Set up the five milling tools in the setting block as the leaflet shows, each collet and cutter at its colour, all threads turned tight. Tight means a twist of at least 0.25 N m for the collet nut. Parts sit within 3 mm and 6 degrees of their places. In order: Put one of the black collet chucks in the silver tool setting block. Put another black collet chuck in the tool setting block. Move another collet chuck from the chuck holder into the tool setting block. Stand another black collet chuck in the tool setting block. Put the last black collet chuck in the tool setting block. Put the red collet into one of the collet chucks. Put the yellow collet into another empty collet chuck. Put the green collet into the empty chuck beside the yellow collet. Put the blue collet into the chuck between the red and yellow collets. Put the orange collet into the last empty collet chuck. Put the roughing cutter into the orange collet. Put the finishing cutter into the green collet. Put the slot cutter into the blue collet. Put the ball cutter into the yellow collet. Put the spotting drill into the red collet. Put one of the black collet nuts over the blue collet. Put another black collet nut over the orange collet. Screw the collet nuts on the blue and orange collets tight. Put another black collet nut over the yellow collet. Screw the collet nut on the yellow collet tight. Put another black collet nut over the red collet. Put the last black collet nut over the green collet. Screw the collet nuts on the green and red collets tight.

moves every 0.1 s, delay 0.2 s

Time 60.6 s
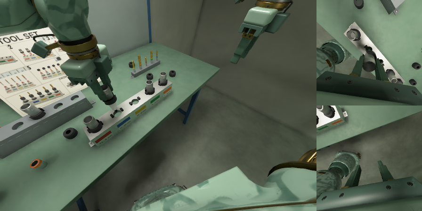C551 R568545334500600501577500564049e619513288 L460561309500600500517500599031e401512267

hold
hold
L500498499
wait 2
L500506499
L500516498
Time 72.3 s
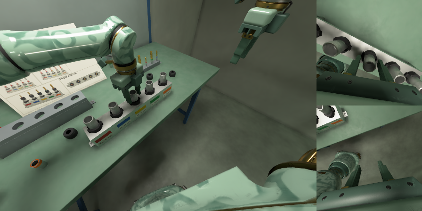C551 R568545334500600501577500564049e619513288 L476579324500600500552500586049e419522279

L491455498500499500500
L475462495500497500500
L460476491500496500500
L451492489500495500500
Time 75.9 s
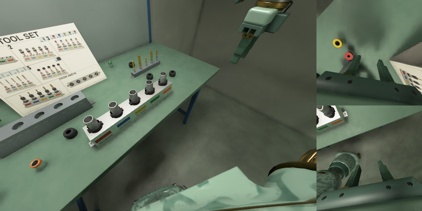C551 R568545334500600501577500564049e619513288 L341591297500600500507500600049e370531230

L500500487
L500500488
L501500493
L501499497
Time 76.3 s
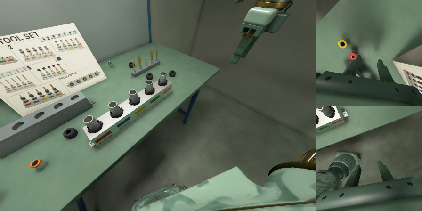C551 R568545334500600501577500564049e619513289 L341591293500600500507500600049e368531225

hold
hold
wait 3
L500499495500497500500
L501499489500493500500
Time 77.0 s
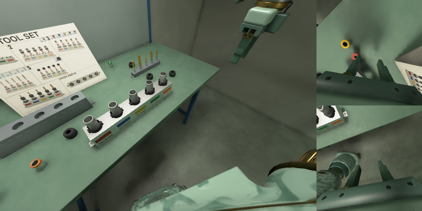C551 R568545334500600501577500564049e619513288 L341591292500600500506500600049e368531224

L502500481500488500500
L503500477500486500500
L502500480500487500500
L502499485500491500500
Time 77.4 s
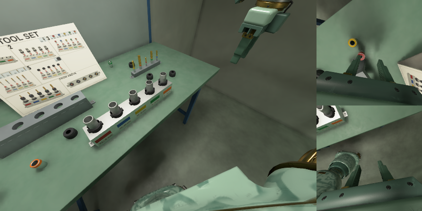C551 R568545334500600501577500564049e619513289 L342591285499600500491500600049e367532216

L502499492500495500500
hold
hold
hold
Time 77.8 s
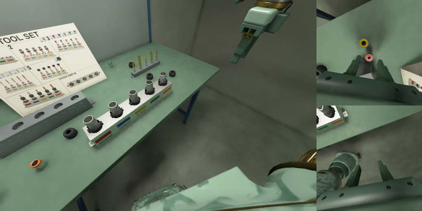C551 R568545334500600501577500564049e619513289 L343591281499600500482500598049e366532212

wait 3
L500505500
L499510499500500499500
L499512499
L500511500
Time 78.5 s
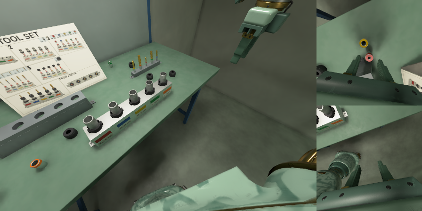C551 R568545334500600501577500564049e619513289 L342593281499600500482500598049e366533213

L500507500
L500502499501500500500
hold
hold
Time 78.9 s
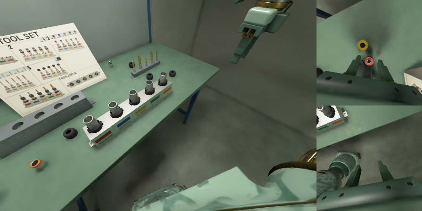C551 R568545334500600501577500564049e619513288 L342597281500600500482500598049e366534213

L501499500
L501499500500500500460
L500499500500500500460
L500500500500500500460
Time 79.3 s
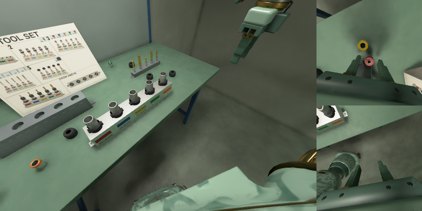C551 R568545334500600501577500564049e619513288 L342597281500600501482499598049e366534212

L500500499500500500490
L500500499500500500490
L500500500500500500490
hold
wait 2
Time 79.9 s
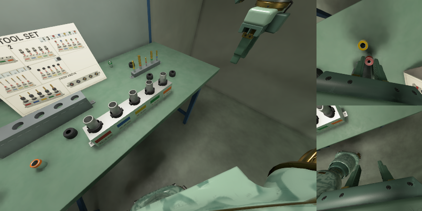C551 R568545334500600501577500564049e619513289 L342597281500600500482500598025e366534213

hold
L500489500
L500476500
L501461500
L503451500500501500500
L508446501500503500500
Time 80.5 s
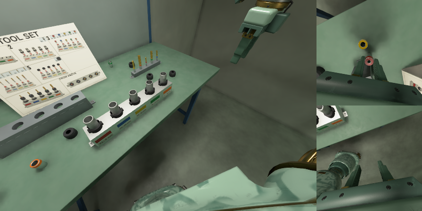C551 R568545334500600501577500564049e619513288 L342590281500600501482499598025e366531212

L516448502499506500500
L530457504499511500500
L541467506499515500500e503485501
L548480506500518500500e502489500
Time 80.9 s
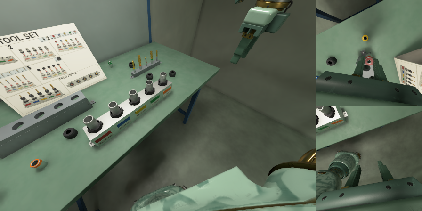C551 R568545334500600501577500564049e619513289 L347569282500600501489499599025e367525212

L551489506500519499500e502491502
L552495506500519499500e501496505
L552496507500519499500e502495510
L552497506500519499500
